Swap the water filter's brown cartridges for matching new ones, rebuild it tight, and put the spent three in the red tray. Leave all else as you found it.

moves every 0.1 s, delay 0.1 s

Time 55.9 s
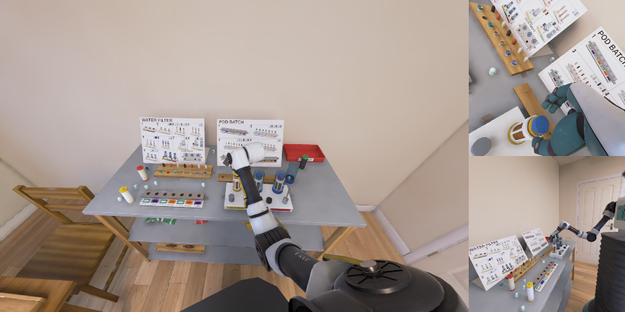C540 R505642388500600500457500590046t516518624i524578626m506579625r490540566l478539559e531625295 E478540

Rt501517497i499492499m500493498r500500498l501501499
Rt500499500i500499500m500499500r500500499l501500500
Rt499496501i500499500m500499501r500500501
Ri500502500r500500501l500500501
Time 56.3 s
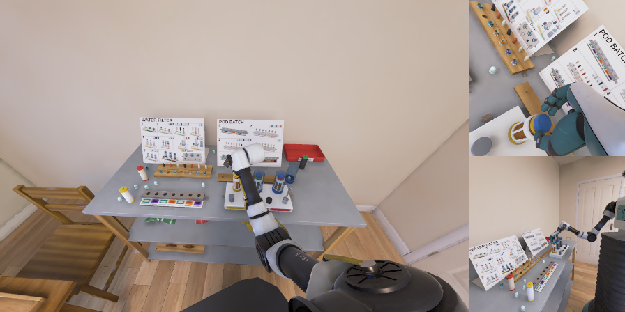C540 R505642388500600500457500590036t516524624i523574625m506575625r490540565l479539559e531625295 E478540

hold
Rt500499500
hold
R500498499
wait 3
Rt500506500i500496501m500494500
Ri500496501
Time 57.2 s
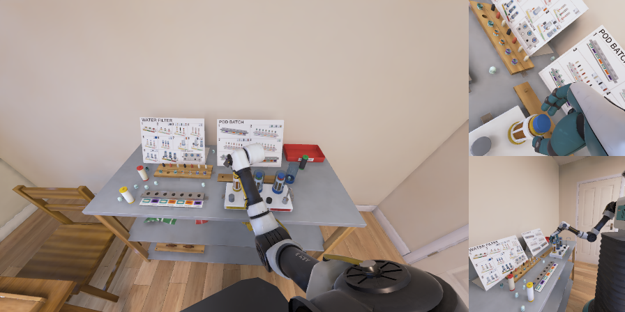C540 R505642388500600500457500590041t515519625i523575625m506574626r490540566l479539560e531625295 E478540

Rt500506500i500495500m500494500
Rt500505500i500493500m500494500
Rt500505500i500493500m500494500
Rt500505500i500494500m500494500
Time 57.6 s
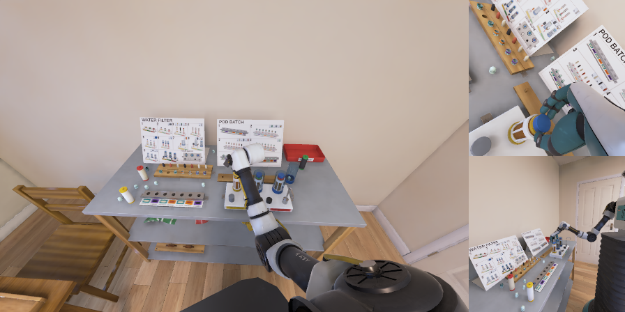C540 R505642388500600500457500590026t515526625i523567626m506566626r490540566l479539560e531625295 E478540

Rt500501499i500497499m500498499
Rt501506498i500496498m500498498r500500499l500500499
Rt501510498m500497498r500500497l500500497
Rl501500497
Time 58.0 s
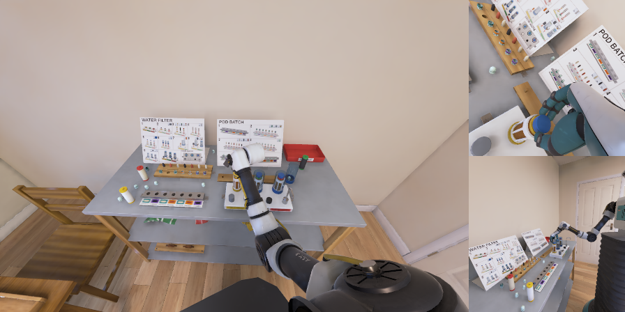C540 R505642388500600500457500590024t515526624i524565625m506565625r490540565l479539559e531625295 E478540

Rt501508498r500500497
Ri499496499r500500497l501501498
Rl500500498
Rr500500497l500500498
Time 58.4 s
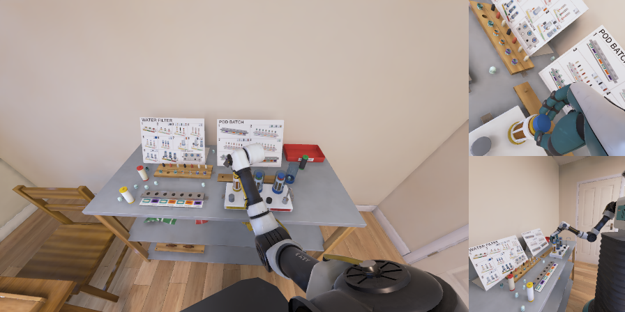C540 R505642388500600500457500590024t515527624i524566625m506565625r490540561l479540555e531625295 E478540

Rr500500497l500500498
R499492498
R499482498
R503469499r500501499l500501499
R511461499
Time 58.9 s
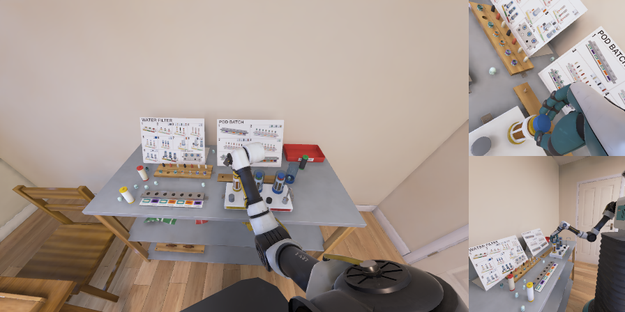C540 R505638388500600500457500590024t515527624i524566625m506565625r490540559l479540553e531624297 E478540

R525463498
R541474496r499501499
R553486496
R559494495
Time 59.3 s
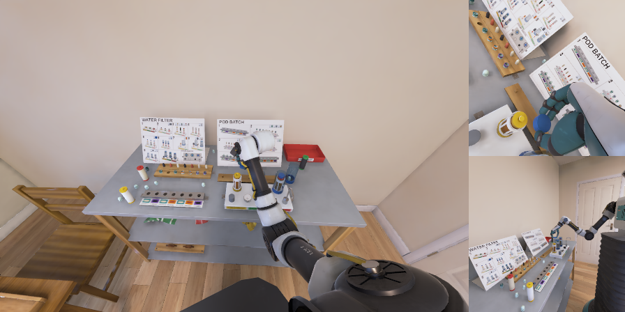C540 R517626387500600500458500591024t515527624i524566625m506565625r490541558l478541553e546622301 E478540

R560497495
R559498495
R558498496
R558499496
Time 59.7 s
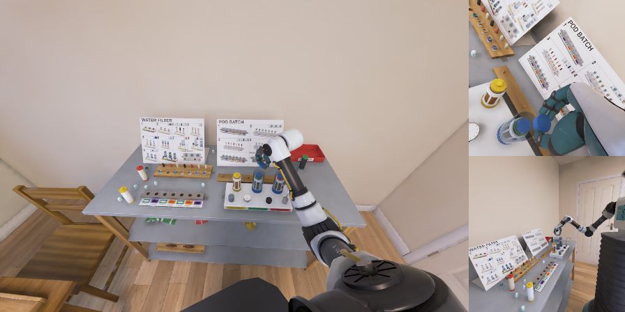C540 R540626386500600500457500590024t515527624i524566625m506565625r490541558l478541553e578614297 E478540

R558501496
R558505496
R556511496
R553519496
